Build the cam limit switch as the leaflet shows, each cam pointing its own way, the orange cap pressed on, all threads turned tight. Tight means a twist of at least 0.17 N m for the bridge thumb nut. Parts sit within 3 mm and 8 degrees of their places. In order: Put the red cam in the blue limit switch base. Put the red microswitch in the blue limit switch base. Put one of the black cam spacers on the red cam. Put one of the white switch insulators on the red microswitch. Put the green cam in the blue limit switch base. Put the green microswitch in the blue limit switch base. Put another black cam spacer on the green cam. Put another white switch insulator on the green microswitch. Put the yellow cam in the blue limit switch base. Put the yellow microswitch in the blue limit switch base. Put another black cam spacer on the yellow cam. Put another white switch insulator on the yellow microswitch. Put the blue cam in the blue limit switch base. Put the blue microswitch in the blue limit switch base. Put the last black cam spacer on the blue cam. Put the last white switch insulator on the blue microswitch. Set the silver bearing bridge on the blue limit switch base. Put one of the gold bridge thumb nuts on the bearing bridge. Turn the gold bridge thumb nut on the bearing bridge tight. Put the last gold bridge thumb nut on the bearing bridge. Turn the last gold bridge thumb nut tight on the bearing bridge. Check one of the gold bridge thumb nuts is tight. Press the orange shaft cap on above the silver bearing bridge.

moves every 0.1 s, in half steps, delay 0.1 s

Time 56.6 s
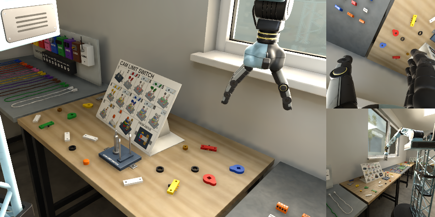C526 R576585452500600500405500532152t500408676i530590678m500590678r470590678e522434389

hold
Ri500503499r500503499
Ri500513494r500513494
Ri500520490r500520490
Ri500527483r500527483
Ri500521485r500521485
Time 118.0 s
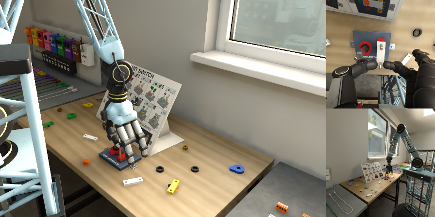C526 R467641463500600500573500431012t500480658i530594676m500516660r470595676e429465439

R500550500
R500536500
R500522500m500495498
Rt500501499m500498499
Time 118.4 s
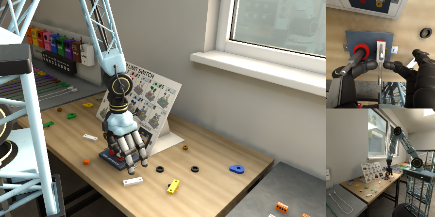C526 R467649463500600500573500431013t500480658i530594676m500516660r470595676e436469444

Rt500499500m500501500
hold
Rt500498500m500502500
Rt500496500i500513494m500505500r500513493
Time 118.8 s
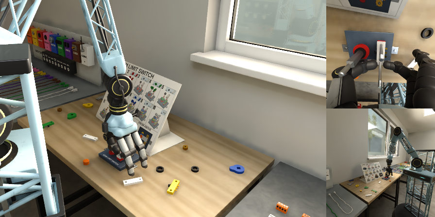C526 R467649463500600500573500431014t500480658i530594676m500517660r470595676e437469444

Rt500497500i500520489r500520489
Rr500520488
Ri500515490r500516489
Ri500511492r500511491
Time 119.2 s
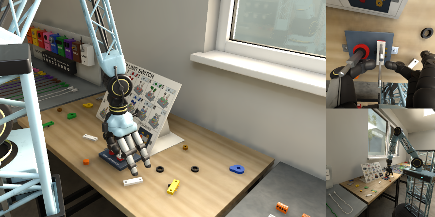C526 R467649463500600501573500431021t500477658i530612666m500521660r470615665e437469444

R500492500i500509493
R500480500i500506495r500503497
R498456500r500505496e465474470
R498432500
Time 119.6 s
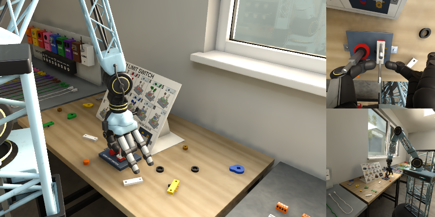C526 R467645463500600501573500431022t500476658i530624658m500521660r470622660e433467441

R500416500r500503497
R500412500
R489420515t500497500m500504500
R470432539t500493500m500507500
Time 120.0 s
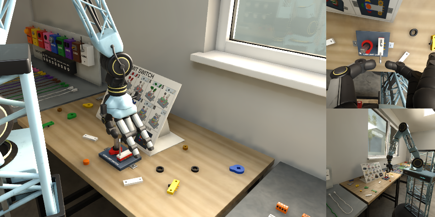C526 R467628464500600501572501431023t500476658i530624657m500522660r470625657e420458429

R447458569t500490500m500510500
R429486595498502500500
R421508608
R416520612500502502500
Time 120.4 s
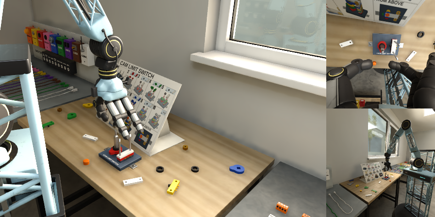C526 R454623481501600500572499430041t500467658i530624657m500532660r470625657e410458432

R415528610502502502500e477526567
R417532608e475530569
R417534610502502500500e468534573
R417534610e464538574
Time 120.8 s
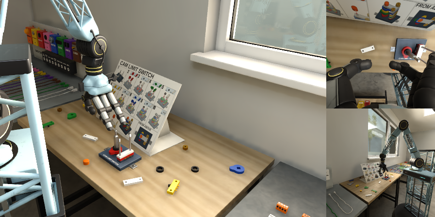C526 R437629502500600500571500429043t500466658i530624657m500532660r470625657e404464446

R417536608502502500500
R419536608502502502500
R419538608502502502500
R419536610502502500500
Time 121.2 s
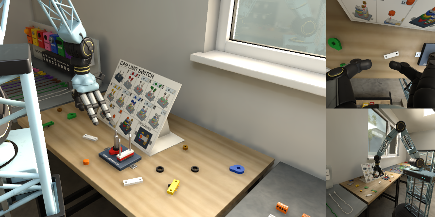C526 R420636524500600500570500428043t500466658i530624657m500532660r470625657e395473461

R419536608502502500500
R419536608502502500500e457558562
R425534599
R436530589502502500500
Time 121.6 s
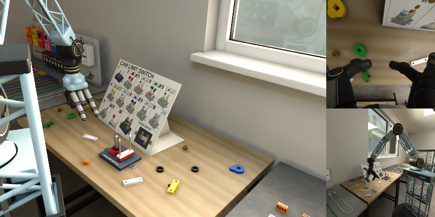C526 R403644545501600499569499427043t500466658i530624657m500532660r470625657e385484474

R449522568
R466516546502502502500
R483508525
R493502512
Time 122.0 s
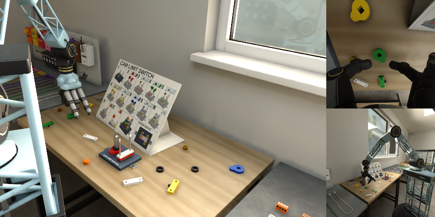C526 R395647555500600500568500426043t500466658i530624657m500532660r470625657e380491480

R498500502
hold
hold
hold
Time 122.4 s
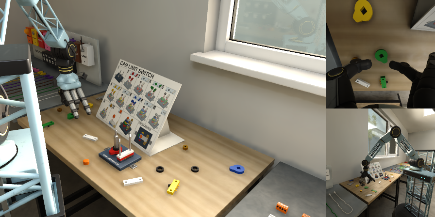C526 R395647555500600500568500426043t500466658i530624657m500532660r470625657e380491480

hold
R502508500
R504518498
R506528498
R506534498
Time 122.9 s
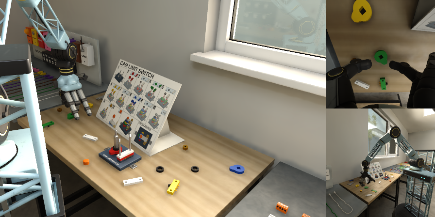C526 R396650555500600500568500427043t500466658i530624657m500532660r470625657e380493481

R504530500500502500500
R500524500
R500518500
R500516498t500504500m500498500
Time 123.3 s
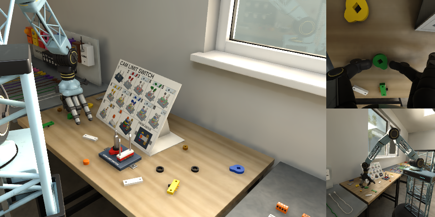C526 R396656555500600500567500426043t500466658i530624657m500532660r470625657e380496484

Rt500507500m500495500
R500504500
Rm500495500
Rt500498500m500499500
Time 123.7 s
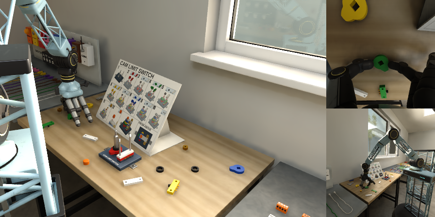C526 R396657555500600500567500426034t500471658i530624657m500529660r470625657e380497485

Rt500500499i500498502m500496499r500498502
Rt500502499i500494505m500495498r500493506
Rt500502499r500493506
Rt500503499i500495504m500495499r500493506
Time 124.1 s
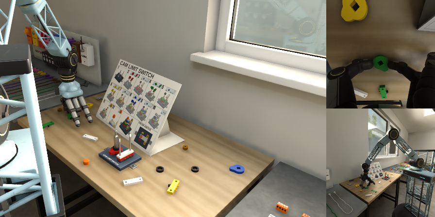C526 R396657555500600500567500426034t500470658i530620661m500527659r470619661e380497485

Ri500494505m500495499r500494505
Rt500504498i500492506m500494498r500494504
Rt500505498m500493498r500497502
R500494500t500506498m500492498r500496502
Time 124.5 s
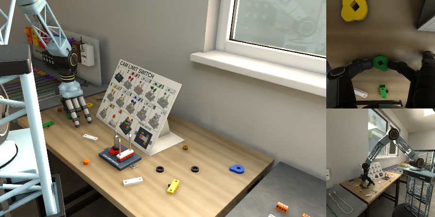C526 R396657555500600500567500426034t500470658i530612667m500527660r470613667e380497485

R500482500i500495503m500491497r500493504
R502466494500494500500t500507497i500494504m500490496r500492505
R509452484500482500500i500493504r500492505
R522444467500460500500i500493504m500489496r500492505
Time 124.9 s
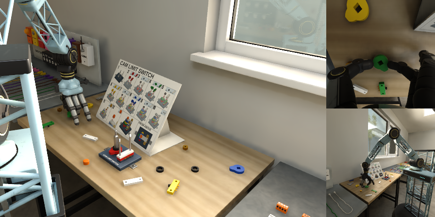C526 R397651554500600500571500429033t500470658i530606671m500527660r470604672e381493481

R537442448500436500500e558438451
R547442430500418500500i500495503r500496502e575432440
R552442422500408500500
R552442418498404500500
